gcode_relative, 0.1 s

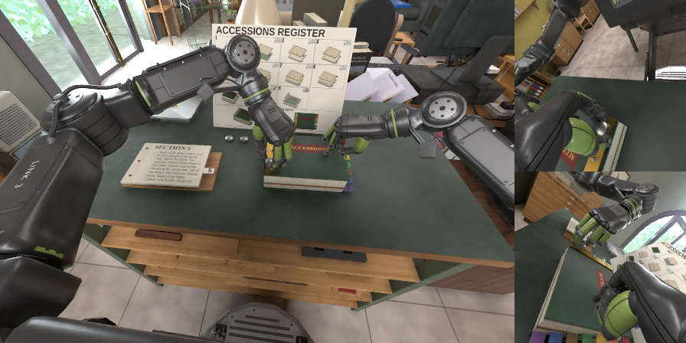R 497 -129 68, 7 35 -93, 19 92 36, 0, tips 21 44 80, 16 52 126, 6 44 75, -10 40 66, -20 34 61. L 443 22 83, 0 0 -100, 64 77 0, 20, tips 15 -31 125, 24 -65 126, 6 -68 126, -10 -40 66, -22 -39 59. Base. Head 7 49. Camera 98 9 433, 65 8 -75, 12 -99 0

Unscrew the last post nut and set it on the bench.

T2 G91 G1 X-0.2 Y-0.3 Z-0.3 A0.1 B-0.2 C3.8 S3.8
T2 M100 (thumb) 0.5 -2.8 -1.4
T2 M100 (index) -0.5 4.4 -0.7
T2 M100 (middle) 0.0 2.7 -0.9
